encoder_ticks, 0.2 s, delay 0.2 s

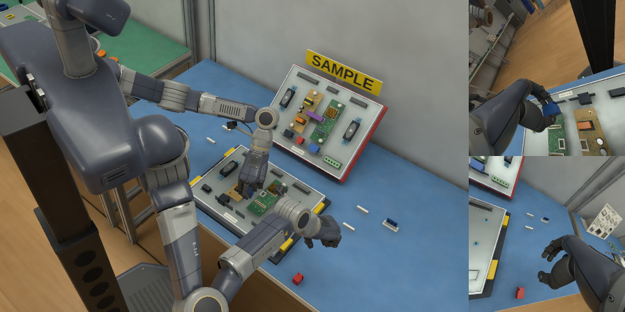R joints 102 58 -102 108 40 -56 26, 417 -402 954, 0 0 -100, 98 -21 0, 28, tips 15 25 124, 24 68 125, 6 69 125, -10 41 66, -21 39 59. L joints -13 55 -57 50 80 -91 -95, 385 -127 926, 0 0 -100, 84 54 0, 22, tips 15 -27 124, 24 -64 126, 6 -65 125, -10 -43 56, -22 -42 51. Torso joints 689. Base. Camera -152 -783 1978, 41 55 -73, 81 -59 1
3209,2704,886,3274,2502,1415,2349,28,15,25,124,24,68,125,6,69,125,-10,41,66,-21,39,59,1898,2675,1397,2617,2962,1013,972,22,15,-27,124,24,-64,126,6,-65,125,-10,-43,56,-22,-42,51,689,0,0,2048

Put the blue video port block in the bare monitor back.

3210,2705,886,3271,2505,1418,2345,29,15,25,124,24,68,125,6,69,125,-10,41,65,-21,39,59,1894,2677,1397,2613,2962,1014,972,8,17,-46,119,23,-54,122,5,-56,122,-10,-42,56,-21,-42,51,689,18,46,1915
